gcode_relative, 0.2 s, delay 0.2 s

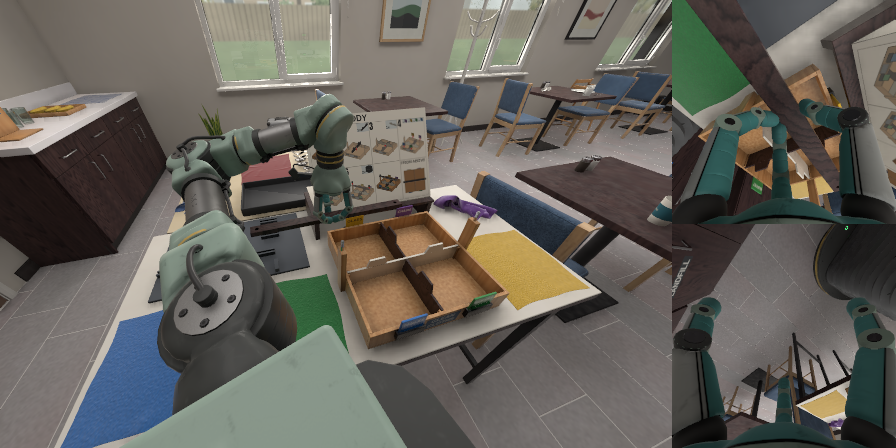R 335 -406 241, 0 0 -100, 0 100 0, 142, tips 0 -82 147, 71 41 147, -71 41 147. L 305 477 173, -1 0 -100, 27 96 0, 20, tips 0 27 146, 7 -11 141, -7 -11 140. Base. Head 58 40. Camera 68 73 543, 40 65 -64, 85 -53 0

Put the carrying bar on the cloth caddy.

T2 G91 G1 X16.6 Y-8.6 Z3.9 A0.0 B0.0 C0.0 S4.8
